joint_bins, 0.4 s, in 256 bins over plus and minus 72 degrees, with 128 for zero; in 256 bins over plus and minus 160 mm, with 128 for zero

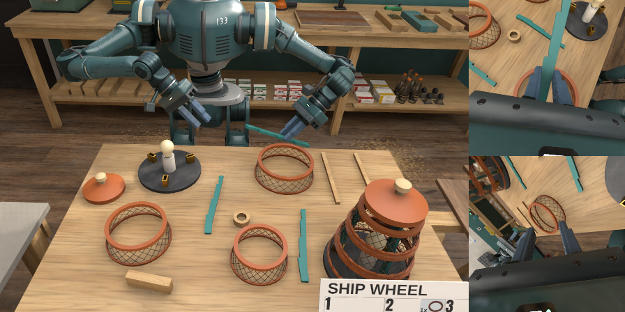R joints 80 34 -73 103 -86 60 91, 474 15 232, 13 67 -73, -37 -65 -67, 41. L joints 27 63 -16 106 -78 74 -50, 463 269 180, 28 -68 -68, -94 -32 -6, 19. Torso joints 483. Base. Camera 1286 109 766, -77 1 -63, -1 100 2

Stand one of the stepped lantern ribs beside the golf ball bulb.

119 115 142 107 152 130 63 88 132 123 125 132 128 128 126 0 128 128 128 128
